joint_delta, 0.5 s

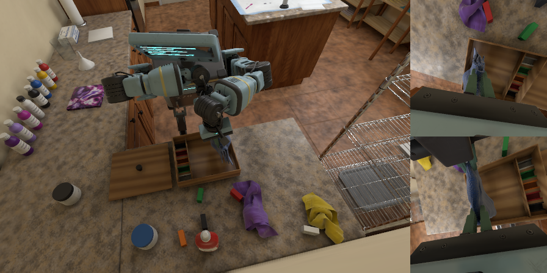R joints 155 11 -90 103 98 -80 98, 449 56 1113, 44 17 -88, -2 -98 -20, 9. L joints 149 6 -98 64 110 -107 56, 555 55 1109, 3 19 -98, -1 -98 -19, 9. Torso joints 363. Base. Camera 964 -53 1763, -57 7 -82, 19 98 -5

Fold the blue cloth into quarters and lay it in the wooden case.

R517381514356517474474498 L527594494558502488464498 B500500500
